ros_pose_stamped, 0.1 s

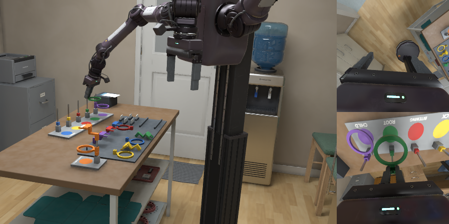R 301 -742 144, 21 -26 -94, 78 62 0, 13. L 424 374 459, 0 0 -100, 0 -100 0, 110. Base. Camera 1001 1205 661, -52 -81 -28, -85 53 5
right_pose: {position: {x: 0.3007, y: -0.7420, z: 0.1440}, orientation: {x: 0.429, y: 0.887, z: -0.073, w: 0.156}}
right_gripper: {position: 0.0132}
left_pose: {position: {x: 0.4238, y: 0.3737, z: 0.4587}, orientation: {x: -1.000, y: 0.000, z: 0.001, w: 0.000}}
left_gripper: {position: 0.1100}
base: {forward: 0.0000, left: 0.0000, turn_left: 0.000}

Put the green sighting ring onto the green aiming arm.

right_pose: {position: {x: 0.3000, y: -0.7416, z: 0.1217}, orientation: {x: 0.429, y: 0.887, z: -0.074, w: 0.156}}
right_gripper: {position: 0.0002}
left_pose: {position: {x: 0.4234, y: 0.3740, z: 0.4587}, orientation: {x: -1.000, y: 0.000, z: 0.001, w: 0.000}}
base: {forward: 0.0001, left: 0.0000, turn_left: 0.000}
